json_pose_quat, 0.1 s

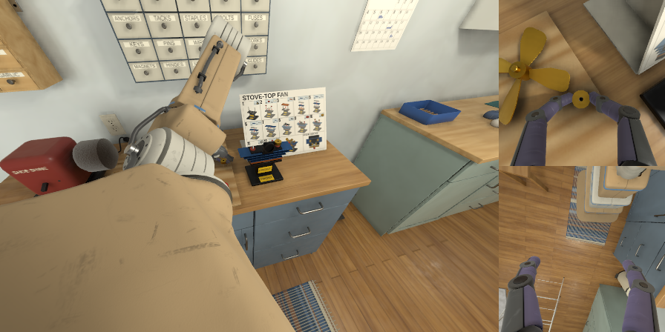R 295 -181 255, 0 0 -100, 0 100 0, 126, tips 0 -74 146, 0 74 147. L 192 658 24, 33 38 -87, 76 -65 0, 21, tips 0 18 145, 0 -20 146. Base. Head 65 42. Camera 53 78 520, 31 67 -67, 91 -42 0
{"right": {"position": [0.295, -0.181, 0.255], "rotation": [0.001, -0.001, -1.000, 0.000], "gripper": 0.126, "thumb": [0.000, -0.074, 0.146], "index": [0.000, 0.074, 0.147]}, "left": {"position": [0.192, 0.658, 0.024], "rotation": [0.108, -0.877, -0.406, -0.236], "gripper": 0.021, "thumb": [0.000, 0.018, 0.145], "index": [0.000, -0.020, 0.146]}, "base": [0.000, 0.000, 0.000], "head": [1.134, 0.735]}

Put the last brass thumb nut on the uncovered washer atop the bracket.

{"left": {"position": [0.192, 0.659, 0.031], "gripper": 0.007, "thumb": [0.000, 0.002, 0.140], "index": [0.000, 0.004, 0.137]}}
